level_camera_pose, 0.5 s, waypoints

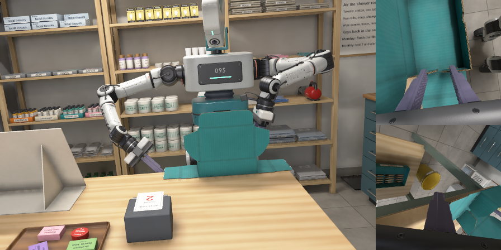R -133 519 1321, 72 64 -27, 70 -65 30, 0. L 225 426 1278, -27 96 -1, -2 1 100, 49. Base. Camera 497, -2 23 97, 100 7 0
R467630580572564473570435530000 L556606570473596499498501600049 B500500500

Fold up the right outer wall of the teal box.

R474611578571569485570431517041 L557609569474597500498500600050
